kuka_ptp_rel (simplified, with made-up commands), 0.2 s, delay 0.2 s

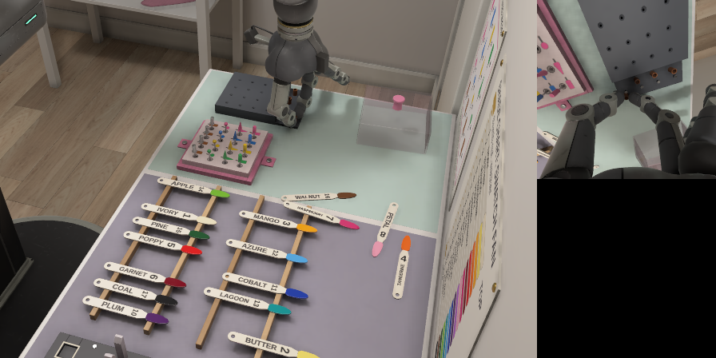R joints -23 45 -7 98 4 41 -73, 613 195 29, 3 7 -100, 36 93 8, 6, tips 0 -16 177, 30 125 157, 0 13 179, -30 125 157. Torso joints 759. Base. Camera 799 -741 739, -18 71 -68, 96 26 3

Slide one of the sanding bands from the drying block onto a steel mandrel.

PTP_REL {A1 -0.28, A2 -1.63, A3 -0.36, A4 0.12, A5 -0.86, A6 1.81, A7 0.14}
GRIP(0.0)
SET_index({index_x 0.0, index_y -1.3, index_z 1.3})
SET_middle({middle_x 0.0, middle_y 1.1, middle_z 0.4})
SET_ring({ring_x 0.0, ring_y -2.5, ring_z 1.8})
